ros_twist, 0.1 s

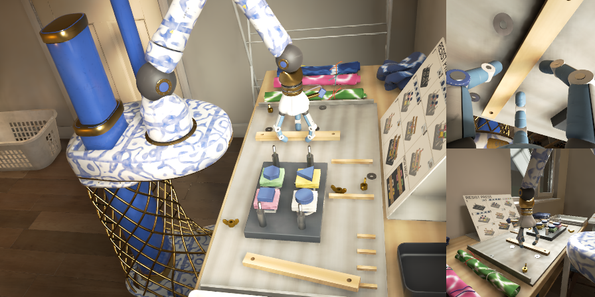R 422 87 30, 0 -1 -100, 0 -100 1, 61, tips 0 -39 146, 34 19 147, -33 19 146. Base. Camera 604 -1027 830, -29 76 -58, 96 23 -18

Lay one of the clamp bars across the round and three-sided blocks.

twist: {linear: {x: 0.003, y: 0.000, z: -0.008}, angular: {x: 0.00, y: 0.00, z: 0.00}}
gripper: {position: 0.065}
thumb: {thumb_x: 0.000, thumb_y: 0.000, thumb_z: 0.000}
index: {index_x: 0.000, index_y: 0.000, index_z: 0.000}
middle: {middle_x: 0.000, middle_y: 0.000, middle_z: 0.000}
cmd_vel: {linear: {x: 0.000, y: 0.000}, angular: {z: 0.00}}
